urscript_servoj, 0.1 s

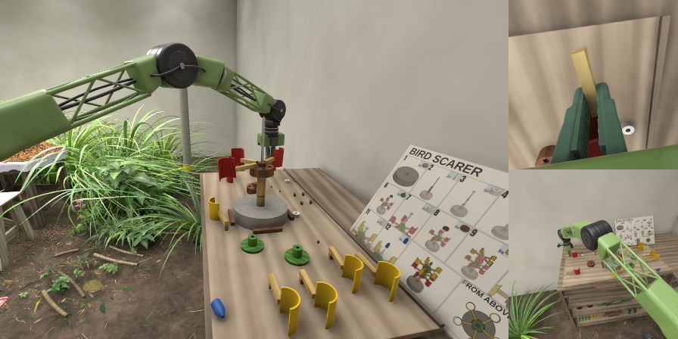R joints -8 64 50 0 66 -68, 1131 142 66, 0 0 -100, 97 -26 0, 11. Torso joints 591. Base. Camera 433 -738 413, 54 78 -32, 83 -56 3
servoj([-0.1320, 1.1143, 0.8773, -0.0026, 1.1453, -1.1785])
rq_move(229)
set_torso([0.591])
set_base([0.000, 0.000, 0.0000])

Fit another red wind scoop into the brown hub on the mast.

servoj([-0.0937, 1.0525, 0.9362, 0.0014, 1.1537, -1.3323])
rq_move(255)
set_base([0.000, 0.000, -0.0002])
